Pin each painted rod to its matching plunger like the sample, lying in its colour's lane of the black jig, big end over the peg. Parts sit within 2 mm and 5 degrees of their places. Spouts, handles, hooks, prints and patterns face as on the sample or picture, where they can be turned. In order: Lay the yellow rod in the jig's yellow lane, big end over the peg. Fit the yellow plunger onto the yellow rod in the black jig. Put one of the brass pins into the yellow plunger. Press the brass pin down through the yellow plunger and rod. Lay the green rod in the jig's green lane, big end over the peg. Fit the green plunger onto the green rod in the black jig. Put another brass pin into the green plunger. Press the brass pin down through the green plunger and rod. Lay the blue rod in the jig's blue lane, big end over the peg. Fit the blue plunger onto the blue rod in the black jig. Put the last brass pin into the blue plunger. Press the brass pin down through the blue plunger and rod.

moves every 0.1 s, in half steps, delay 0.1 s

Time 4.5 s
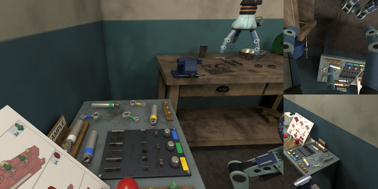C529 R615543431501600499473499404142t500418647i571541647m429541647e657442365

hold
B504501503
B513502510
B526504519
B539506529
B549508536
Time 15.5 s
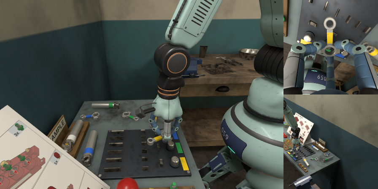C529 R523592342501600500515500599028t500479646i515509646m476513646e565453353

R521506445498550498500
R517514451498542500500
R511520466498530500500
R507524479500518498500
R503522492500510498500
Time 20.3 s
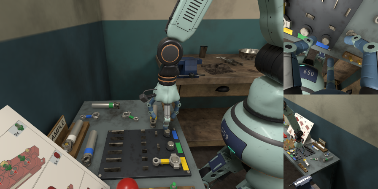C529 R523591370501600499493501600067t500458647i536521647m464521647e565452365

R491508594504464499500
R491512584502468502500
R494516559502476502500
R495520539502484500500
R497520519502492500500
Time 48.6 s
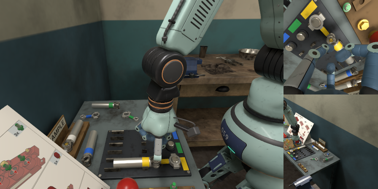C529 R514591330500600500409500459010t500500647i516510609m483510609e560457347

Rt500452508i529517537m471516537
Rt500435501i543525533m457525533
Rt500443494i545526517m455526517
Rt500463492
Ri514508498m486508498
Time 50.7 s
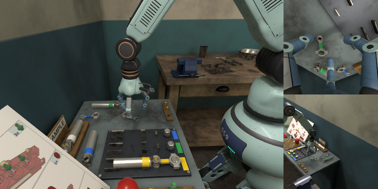C529 R491591384501600499408501460069t500452647i534520647m465520647e548466372

R474520558502502502500t500503499i496497499m505497499
R485528534t500512497i482489494m518489494
R492526517t500504499i496498499m504498499
R497520506t500514497i487492495m513492495
R500512500t500499502i509505503m491505503
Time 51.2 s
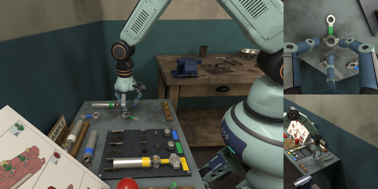C529 R486597396500600500408500461042t500465645i523513644m477513644e543472377

hold
Rt500494502m490506503
hold
hold
R500504500
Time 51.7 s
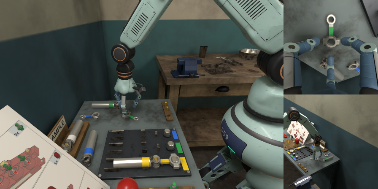C529 R486598396500600500408500461055t500464647i531517647m469517646e542472377

R500510500
R500516500
R500522500
R500526500
R498528500500498500500
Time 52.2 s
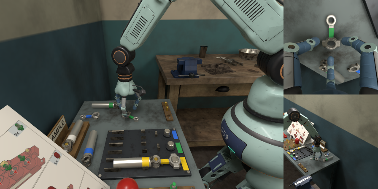C529 R486602396500600500408500461055t500464647i531518647m469518646e540475378

R498524500
R500518500
R500512500
R500508500
R500504500
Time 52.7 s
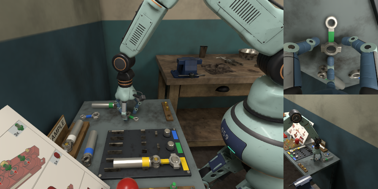C529 R486608396500600500408500460055t500464647i531518647m469518646e538478378

hold
hold
Rt500505500i495498500m504498500
hold
Rt500505500m504498500
Rt500505500i496497500m504498500
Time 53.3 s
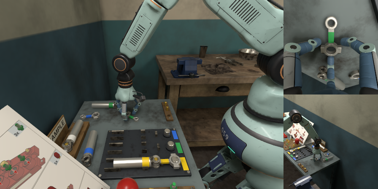C529 R486608396500600500408500460047t500469647i527516647m472516646e538478378

Rt500505500i496497500m504498500
Rt500505500i496497500m504498500
Rt500505500i496497500m504498500
Rt500505500i496498500m504498500
Rt500501500i495498500m500499500
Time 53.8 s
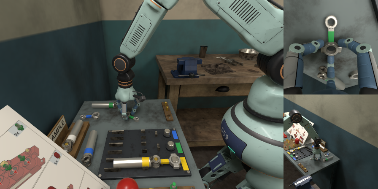C529 R486608396500600500408500460035t500476647i522512647m477514647e538478378

Rt500499500i495498500m499500500
Ri495497500
R500502500i495497500
Rt500504499i495498498m506497498
Rt500510496i489494494m513493495
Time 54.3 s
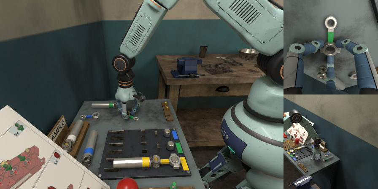C529 R486608395500600500408500460033t500475647i518510647m475514647e538477378

Rt500514494i484491490m519490491
Rt500513494i483491491m519489491
Ri484493492
Rt500512495
hold
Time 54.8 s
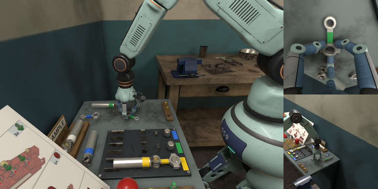C529 R486608396500600500408500460028t500478645i517508645m477513646e538478378

hold
R500490500
R500478500
R500462500
R502448500500502500500
R503440495500506500500
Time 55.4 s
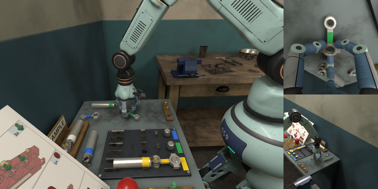C529 R486602396500600500408500460028t500478645i517509645m477513646e542473377

R509444491500512500500
R516458482498526498500
R522474473498538498500
R528490466500548500500
R531496461500556500500
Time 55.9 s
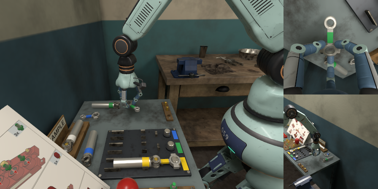C529 R490591391500600500401500483028t500478645i517509645m477513646e549465373

R533500459500558498500
R535502459500558498500
R535502459498558500500
R533502461498558500500
R533500461500558498500
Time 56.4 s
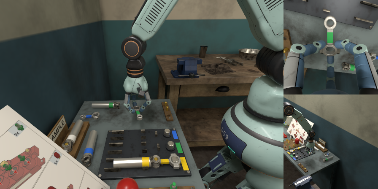C529 R499591380500600500407500537028t500478645i517509645m477513646e554460368

R535500459500558498500
R534500457500560500500
R535502459500560500500i484494492m519490491
R533502461498558500500
R535500459498558498500
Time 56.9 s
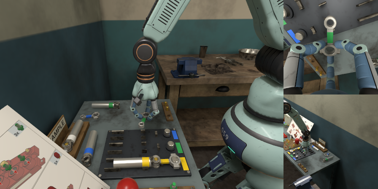C529 R509591368501600500441500581028t500479645i517509645m477513646e558457363

R535500459500558498500
R535500459500560498500
R533502459500558500500
R533502459500558500500
R535500459500560498500
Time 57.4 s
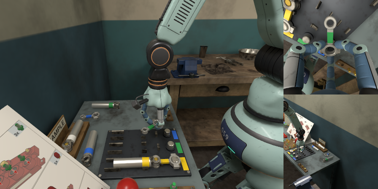C529 R518591357502600500492500600028t500479645i516509645m477513646e563454358

R535502461500558498500
R531506463500554500500
R526512468500546500500
R519520477498532500500
R510524486498520500500
